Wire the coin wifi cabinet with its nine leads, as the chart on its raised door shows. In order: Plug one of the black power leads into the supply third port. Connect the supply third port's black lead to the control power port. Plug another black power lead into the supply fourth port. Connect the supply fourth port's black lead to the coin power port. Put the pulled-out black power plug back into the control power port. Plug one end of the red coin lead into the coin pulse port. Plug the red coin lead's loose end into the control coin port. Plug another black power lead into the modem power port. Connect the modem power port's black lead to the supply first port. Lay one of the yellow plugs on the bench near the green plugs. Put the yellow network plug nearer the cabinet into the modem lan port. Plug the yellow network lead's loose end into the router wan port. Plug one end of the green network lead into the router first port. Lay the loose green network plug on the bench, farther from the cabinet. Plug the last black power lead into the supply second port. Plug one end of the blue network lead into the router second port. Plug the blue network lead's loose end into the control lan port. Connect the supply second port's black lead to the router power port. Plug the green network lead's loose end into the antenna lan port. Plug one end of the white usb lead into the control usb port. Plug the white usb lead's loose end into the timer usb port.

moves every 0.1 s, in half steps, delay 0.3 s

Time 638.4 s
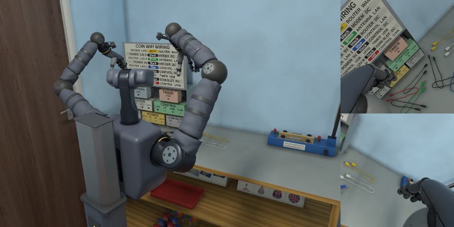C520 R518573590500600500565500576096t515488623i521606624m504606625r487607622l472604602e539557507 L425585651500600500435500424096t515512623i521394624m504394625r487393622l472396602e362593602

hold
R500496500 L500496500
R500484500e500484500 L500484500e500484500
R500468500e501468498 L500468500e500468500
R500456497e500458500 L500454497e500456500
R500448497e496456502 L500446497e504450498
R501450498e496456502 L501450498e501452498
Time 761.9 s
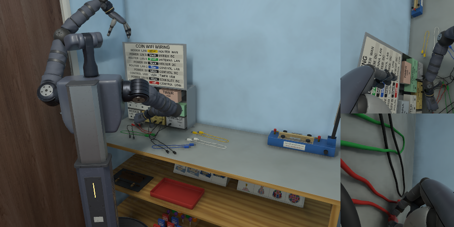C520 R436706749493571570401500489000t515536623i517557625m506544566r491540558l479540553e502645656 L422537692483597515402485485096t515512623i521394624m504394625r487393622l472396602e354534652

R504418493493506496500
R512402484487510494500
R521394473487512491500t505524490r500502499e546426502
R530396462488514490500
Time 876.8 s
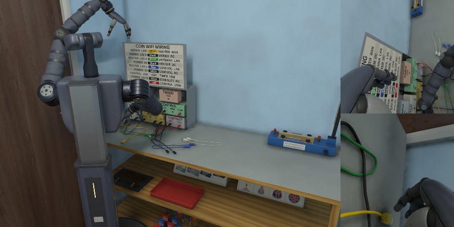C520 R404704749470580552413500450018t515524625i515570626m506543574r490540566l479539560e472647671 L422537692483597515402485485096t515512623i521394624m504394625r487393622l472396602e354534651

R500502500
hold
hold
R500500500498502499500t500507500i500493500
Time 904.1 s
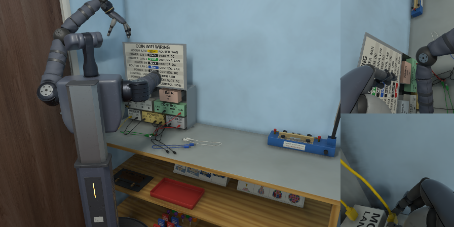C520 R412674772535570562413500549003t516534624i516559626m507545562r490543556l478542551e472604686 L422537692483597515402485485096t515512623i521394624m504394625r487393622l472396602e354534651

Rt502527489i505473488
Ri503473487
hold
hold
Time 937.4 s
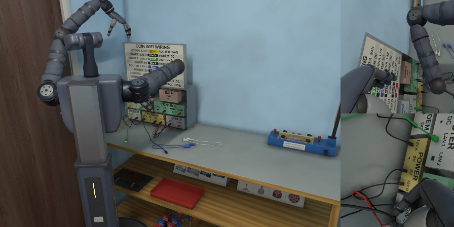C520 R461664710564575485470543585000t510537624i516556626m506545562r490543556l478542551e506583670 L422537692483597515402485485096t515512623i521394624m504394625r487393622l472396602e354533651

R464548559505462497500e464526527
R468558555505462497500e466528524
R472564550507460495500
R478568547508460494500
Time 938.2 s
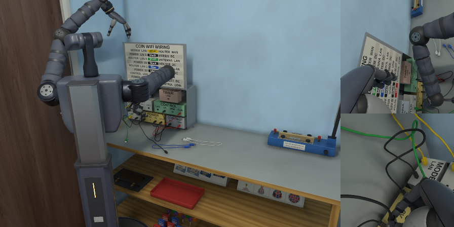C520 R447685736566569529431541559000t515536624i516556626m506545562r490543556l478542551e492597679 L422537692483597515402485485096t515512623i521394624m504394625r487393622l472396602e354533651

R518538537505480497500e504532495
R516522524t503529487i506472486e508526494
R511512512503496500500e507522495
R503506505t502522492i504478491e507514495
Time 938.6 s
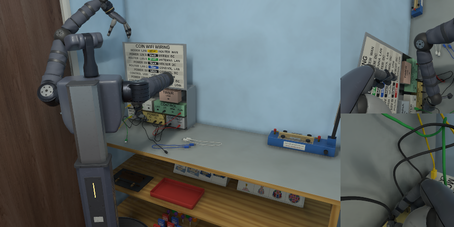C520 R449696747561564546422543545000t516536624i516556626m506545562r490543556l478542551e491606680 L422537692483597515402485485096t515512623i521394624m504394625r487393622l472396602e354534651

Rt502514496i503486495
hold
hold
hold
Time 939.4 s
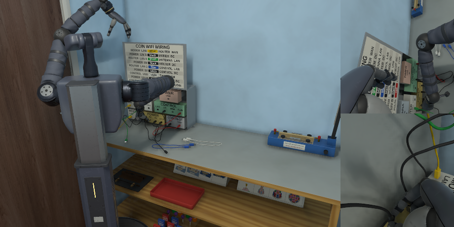C520 R450698749561564547421542544000t514536625i518557626m506545562r490543556l478542551e492609679 L422537692483597515402485485096t515512623i521394624m504394625r487393622l472396602e354534651

R500500500
hold
hold
R503502503500504500500
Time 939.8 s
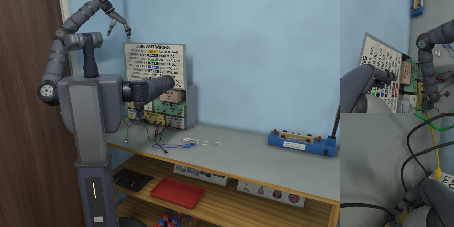C520 R450698749561564547421542544000t514536625i518557626m506545562r490543556l478542551e493609679 L422537692483597515402485485096t515512623i521394624m504394625r487393622l472396602e354534651

R506502508501508498500
R506500511
R505500510t504514495
R503500508
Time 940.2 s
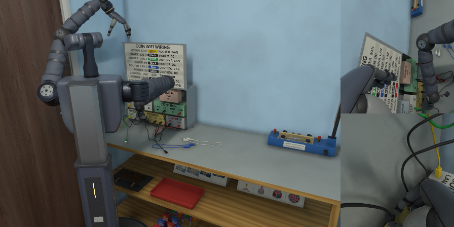C520 R451698749562563546422542547000t514536625i518557626m506545562r490543556l478542551e492609679 L422537692483597515402485485096t515512623i521394624m504394625r487393622l472396602e354534651

R503500508t503517494i501483493
R501500508t503520493i502480492
R501502508t503523491i503478490
R506502505t503526489i502475488
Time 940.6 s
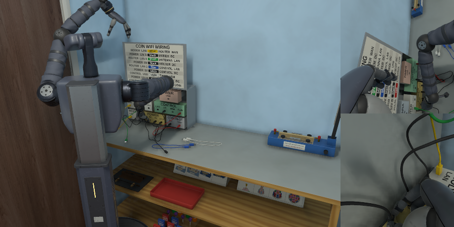C520 R451698750562563546423542547000t515536625i517557626m506545562r490543556l478542551e491610679 L422537691483597515402486485096t515512623i521394624m504394625r487393622l472396602e354534651

R510500501t505527488i500473486
R516496500t506529487i505472486
R516492503
R509494508
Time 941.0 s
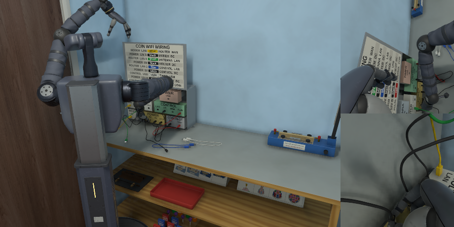C520 R451699750562564545422542547000t514536624i516556626m506545562r490543556l478542551e491610679 L422537692483597515402486485096t515512623i521394624m504394625r487393622l472396602e354534651

R504498511
R505502512
R508502512
R509502511
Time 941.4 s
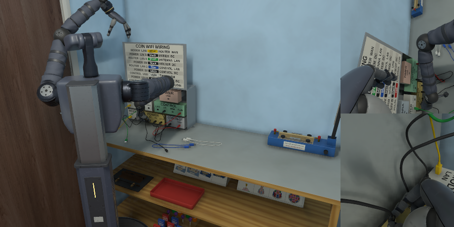C520 R451698751562564545422542547000t515536625i516556626m506545562r490543556l478542551e491609679 L422537692483597515402486485096t515512623i521394624m504394625r487393622l472396602e354534651

hold
Rt502529487
hold
hold
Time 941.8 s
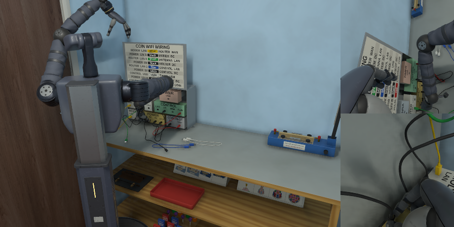C520 R451698751562564545422542547000t517536625i516556626m506545562r490543556l478542551e491610679 L422537691483597515402486485096t515512623i521394624m504394625r487393622l472396602e354534651

R506500502
R503502497t500529487
R500502494
R497500492
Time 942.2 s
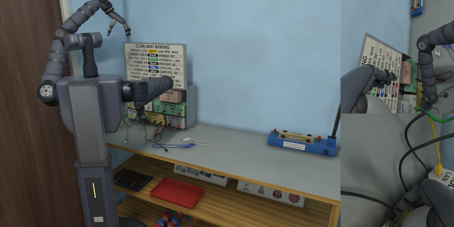C520 R451698751562564546423542547000t516536625i516556626m506545562r490543556l478542551e491610679 L422537692483597515402486485096t515512623i521394624m504394625r487393622l472396602e354534651

R495498490t503526489i505475488
R495498490t503518494i503483493
Rt504514496i502486495
hold
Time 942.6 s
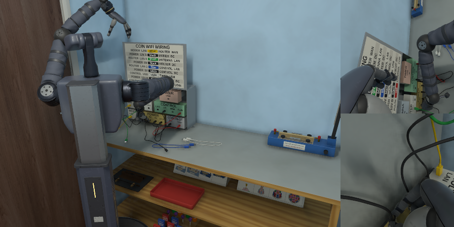C520 R451699749563563546423542547000t512536624i516556626m506545562r490543556l478542551e491610679 L423537692483597515402485485096t515512623i521394624m504394625r487393622l472396602e354534651

Rt504515495
hold
R500500500
R505500507
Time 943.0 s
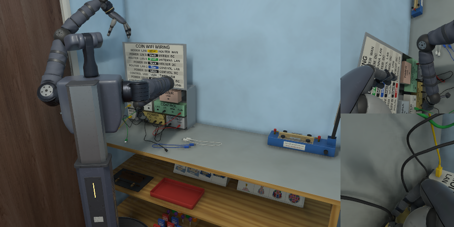C520 R450699749563563546423542547000t513536625i516557626m506545562r490543556l478542551e492610679 L423537692483597515402485485096t515512623i521394624m504394625r487393622l472396602e354534651

R511500512
R511500509
R507498504
R510496504t503517494i503483493
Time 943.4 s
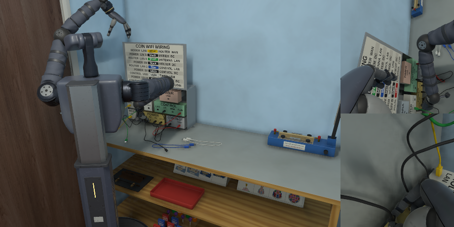C520 R451699750563563545423542547000t513536625i516557626m506545562r490543556l478542551e491610679 L422537692483597515402485485096t515512623i521394624m504394625r487393622l472396602e354534651

R511496502t503520493i504480492
R506502502t504522491i504478490
R499506507t505525489i503477489
R492508509t505527488i500475487
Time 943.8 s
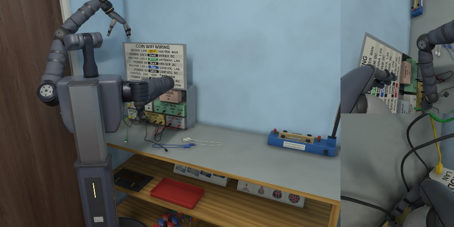C520 R452698750562563546423542547000t513537624i518556626m506545562r490543556l478542551e492610679 L422537692483597515402485485096t515512623i521394624m504394625r487393622l472396602e354534651

R491504511t506529487i503473486
R496500510t506529487i505473487
R503498505t504529487
R506498505
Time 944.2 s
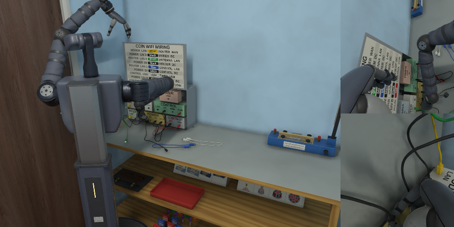C520 R451699751563563546423542548000t514536624i517556625m506545562r490543556l478542551e491611679 L422537691483597515402485485096t515512623i521394624m504394625r487393622l472396602e354534651

R508502507e495494503
Re495496503
hold
hold
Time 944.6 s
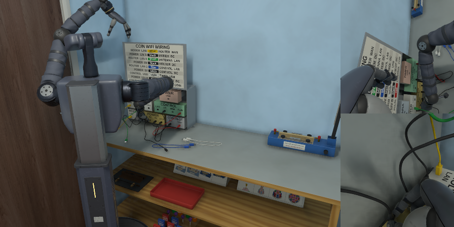C520 R451699751562563545423542547000t516537624i516557626m506545562r490543556l478542551e490610680 L422537692483597515402485485096t515512623i521394624m504394625r487393622l472396602e354533651

hold
R516496509500496500500t502531485i507468483
R525494511499494502500t502533483i507466481
R528494514t502534483i507465480
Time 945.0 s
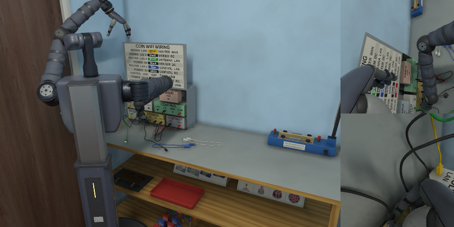C520 R451699751563563545423542547000t516537624i516557626m506545562r490543556l478542551e490610680 L422537692483597515402485485096t515512623i521394624m504394625r487393622l472396602e354533651

R527496518
R527496518
Rt504534483
R518500516
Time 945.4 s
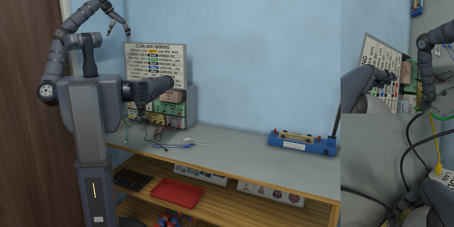C520 R452698752560565547420542544000t516537624i517557626m506545562r490543556l478542551e492609679 L422537691483597515402486485096t515512623i521394624m504394625r487393622l472396602e354533651

R515500516
R515502516
R517502517
R518502516
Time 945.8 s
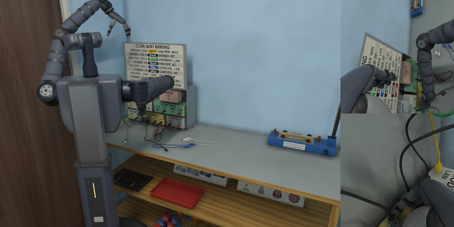C520 R453698752560565547420542544000t515537624i517557626m506545562r490543556l478542551e492608679 L422537691483597515402486485096t515512623i521394624m504394625r487393622l472396602e354533651

R521502516
R522500514
hold
R513502509
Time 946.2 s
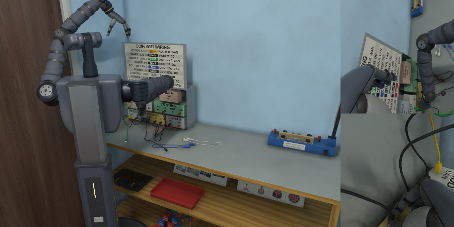C520 R453698752560565547420542544000t515537624i517557626m506545562r490543556l478542551e492609679 L422537691483597515402486485096t515512623i521394624m504394625r487393622l472396602e354533651

R505502504
R503502503
R505502504501500498500
hold
hold
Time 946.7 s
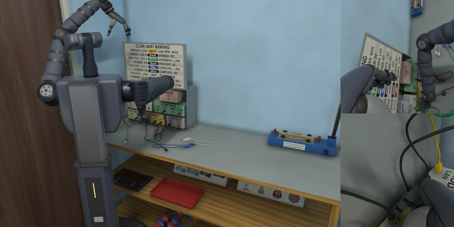C520 R453698752561564547421542545000t515537624i517557626m506545562r490543556l478542551e492609679 L422537692483597515402485485096t515512623i521394624m504394625r487393622l472396602e354533651

Rt502518493i502481492
Rt501500500i500499500
Rt500499500i501501500
Rt501498500i501503500
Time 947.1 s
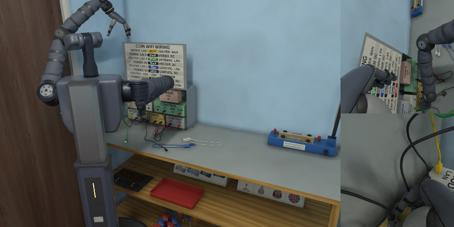C520 R453698752561564547421542544000t514537624i516557626m506545562r490543556l478542551e492609679 L422537692483597515402486485096t515512623i521394624m504394625r487393622l472396602e354533651

Rt500497500i500503500
Rt500493500i499507499m500500502r500499502l500499501
Rt500491500i499509499m500497504r500497503l500499503
Rt500494500i499506499m500500505r500499505l500499503
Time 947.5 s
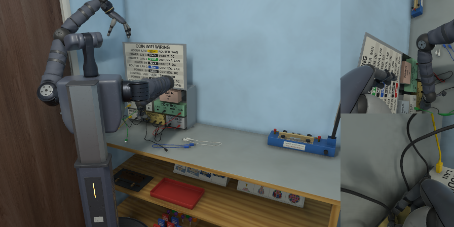C520 R453698753561564547421542545004t515534624i517561626m506545562r490543556l478542551e492609679 L422537692483597515402485485096t515512623i521394624m504394625r487393622l472396602e354533651

Rm500498506r500499503l501498506
Rm500500506r500500502l500500503
R497498497m500500505r500500502l500500503
R492494493m500501504r500500502l500500502
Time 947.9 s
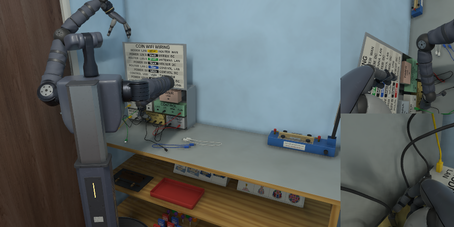C520 R453698753561564547421542545015t514526624i515568625m506543568r490541560l478540555e492609679 L422537692483597515402485485096t515512623i521394624m504394625r487393622l472396602e354533651

R486482485500498503500r500500502
R475470473501492508500r500500502
R471462464500484516500r500500502l501500501
R470458455500478521500r500500502
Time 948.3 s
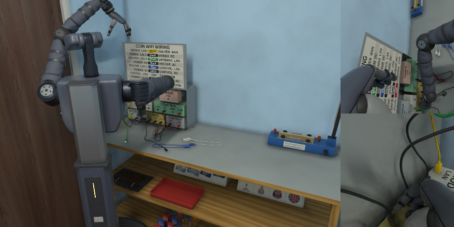C520 R452697751560564547421542544015t514526624i515568625m507543573r490541563l478539558e493608679 L422537692483597515402485485096t515512623i521394624m504394625r487393622l472396602e354533651

R475458449499474526500e559474466
R480460443499472528500r500499501e561474460
R487464441501474530500
R491468437502478531500
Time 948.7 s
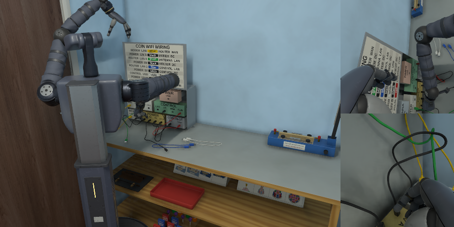C520 R445689742542572555410529531015t514526624i515568625m507543574r490541565l479539559e503603673 L422537692483597515402485485096t515512623i521394624m504394625r487393622l472396602e354533651

R498472435505482534500
R508476433507486538500
R520480435508488539500
R531482437510490538500
